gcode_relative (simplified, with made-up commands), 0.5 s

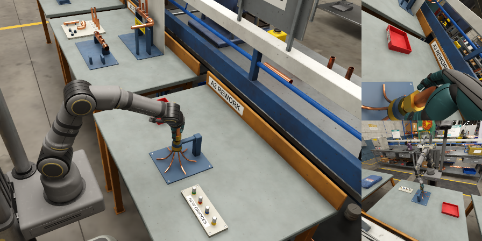R 527 12 163, -1 0 -100, 76 65 -1, 44, tips 13 11 105, 20 68 105, 6 67 106. Base. Camera 64 -849 1024, 38 68 -63, 89 -46 3

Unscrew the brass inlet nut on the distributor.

G91 G1 X-0.9 Y-0.1 Z0.3 A-0.2 B0.2 C-40.7 S44.4
